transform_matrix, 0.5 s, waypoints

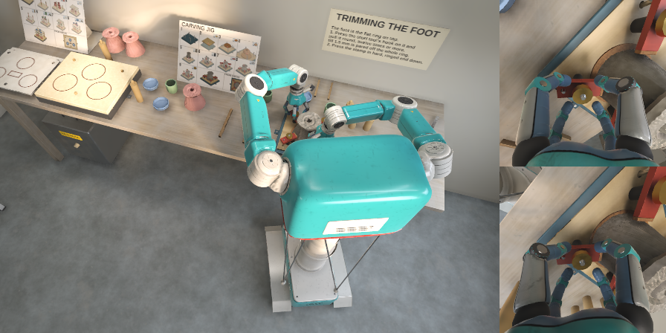R 335 0 91, 16 9 -98, 95 -29 13, 49, tips 0 -31 123, 31 0 123, 0 31 123, -31 0 123. L 508 78 89, -15 -7 -99, -29 -95 11, 49, tips 0 31 123, 31 0 123, 0 -31 123, -30 0 123. Base. Camera -471 360 1256, 52 -3 -86, -7 -100 0
right matrix: 0.277 0.948 0.159 0.335 0.952 -0.293 0.087 0.000 0.129 0.127 -0.984 0.091; gripper: 0.049; thumb: 0.000 -0.031 0.123; index: 0.031 0.000 0.123; middle: 0.000 0.031 0.123; ring: -0.031 0.000 0.123
left matrix: 0.945 -0.290 -0.148 0.508 -0.303 -0.950 -0.073 0.078 -0.119 0.114 -0.986 0.089; gripper: 0.049; thumb: 0.000 0.031 0.123; index: 0.031 0.000 0.123; middle: 0.000 -0.031 0.123; ring: -0.030 0.000 0.123
base: 0.000 0.000 0.000

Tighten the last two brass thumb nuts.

right matrix: 0.188 0.971 0.148 0.334 0.974 -0.204 0.102 0.000 0.129 0.125 -0.984 0.091; gripper: 0.027; thumb: 0.000 -0.019 0.123; index: 0.019 0.000 0.123; middle: 0.000 0.019 0.123; ring: -0.020 0.000 0.123
left matrix: 0.969 -0.203 -0.142 0.508 -0.216 -0.972 -0.087 0.078 -0.121 0.115 -0.986 0.089; gripper: 0.027; thumb: 0.000 0.019 0.123; index: 0.020 0.000 0.123; middle: 0.000 -0.019 0.123; ring: -0.019 0.000 0.123
